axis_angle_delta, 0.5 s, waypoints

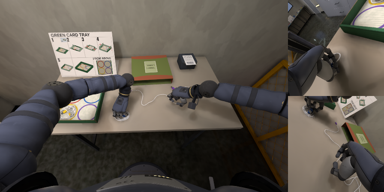R 491 -181 878, 0 0 -100, 63 78 0, 6, tips 17 32 106, 18 62 108, 7 43 74, -10 40 66, -21 39 59. L 466 145 807, 0 0 -100, 90 -44 0, 0, tips 18 -45 106, 19 -59 106, 7 -45 64, -10 -42 57, -22 -41 52. Base. Head 0 54. Camera 123 -1 1460, 58 0 -81, 0 -100 0

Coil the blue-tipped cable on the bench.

right position: 0.0 0.1 0.0; gripper: 0.6; thumb: 0.0 0.0 0.1; index: 0.0 0.0 0.0; middle: 0.0 0.0 0.0; ring: 0.0 0.0 0.0; little: 0.0 0.0 0.0
left position: 0.1 -0.3 0.0; rotation: 0.03 0.02 -1.00 8.2; thumb: 0.0 -0.2 -0.2; index: 0.0 0.2 0.0; middle: 0.0 0.0 0.0; ring: 0.0 0.0 0.0; little: 0.0 0.0 0.1
base: 0.0 0.0 0.0
